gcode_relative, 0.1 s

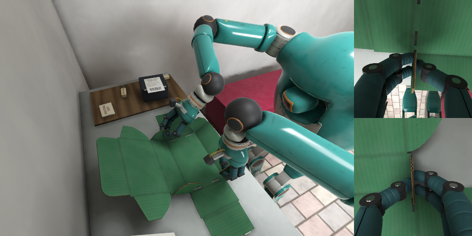R 648 -104 57, 67 -6 -74, -3 -100 5, 0, tips 0 -7 145, 12 7 147, -12 6 145. L 530 104 55, -7 0 -100, 1 -100 0, 0, tips 0 8 145, 12 -5 146, -12 -5 147. Base. Camera 768 291 530, -27 -66 -70, -92 38 0

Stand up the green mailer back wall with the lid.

T1 G91 G1 X-2.6 Y-0.4 Z-0.4 A0.1 B-2.5 C-0.2 S0.0
T2 G91 G1 X3.2 Y0.2 Z-1.5 A0.0 B3.3 C-0.2 S0.0
